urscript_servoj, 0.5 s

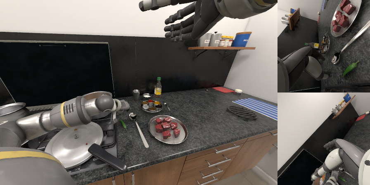R joints 116 18 -51 128 -131 80 -25, 430 131 542, 12 99 -7, 99 -13 -7, 81, tips 13 -10 103, 18 89 104, 3 90 105, -11 90 102, -24 88 86. L joints 27 74 -14 125 38 -61 10, 573 374 129, 33 44 -84, -89 44 -12, 25, tips 13 -13 104, 13 -65 106, 5 -36 62, -9 -34 55, -18 -33 50. Torso joints 222. Camera 212 48 479, 78 47 -41, 52 -86 0
servoj([2.0310, 0.3115, -0.8871, 2.2267, -2.2851, 1.3957, -0.4361]) # right
rq_move(0) # right
set_thumb([0.013, -0.010, 0.103]) # right
set_index([0.018, 0.089, 0.104]) # right
set_middle([0.003, 0.090, 0.105]) # right
set_ring([-0.011, 0.090, 0.102]) # right
set_little([-0.024, 0.088, 0.086]) # right
servoj([0.4766, 1.2967, -0.2388, 2.1853, 0.6562, -1.0648, 0.1789]) # left
rq_move(176) # left
set_thumb([0.013, -0.013, 0.104]) # left
set_index([0.013, -0.065, 0.106]) # left
set_middle([0.005, -0.036, 0.062]) # left
set_ring([-0.009, -0.034, 0.055]) # left
set_little([-0.018, -0.033, 0.050]) # left
set_torso([0.222])

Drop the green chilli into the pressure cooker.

servoj([2.0310, 0.3123, -0.8866, 2.2271, -2.2845, 1.3951, -0.4365]) # right
servoj([0.5713, 1.2198, -0.3443, 2.1505, 0.6298, -1.1372, 0.0489]) # left
set_thumb([0.013, -0.013, 0.105]) # left
